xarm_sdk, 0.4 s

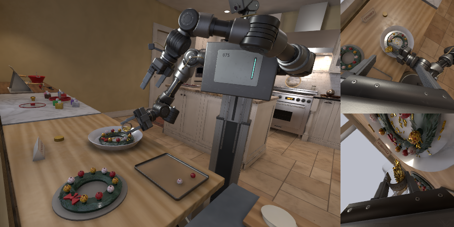R 503 -391 104, 86 -38 -34, -8 56 -83, 41. L 463 -287 314, 4 -53 -85, -100 -6 -1, 110. Camera 1078 147 389, -85 -46 -25, -49 87 9
right.set_servo_cartesian([503.3, -390.6, 103.7, -112.5, 26.7, -124.2])
right.set_gripper_position(316)
left.set_servo_cartesian([462.6, -286.7, 313.7, -179.7, -32.0, -86.7])
left.set_gripper_position(850)

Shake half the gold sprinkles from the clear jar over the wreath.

right.set_servo_cartesian([511.8, -396.6, 99.9, -112.7, 27.4, -124.6])
right.set_gripper_position(241)
left.set_servo_cartesian([462.7, -286.4, 313.7, -179.7, -32.0, -86.7])
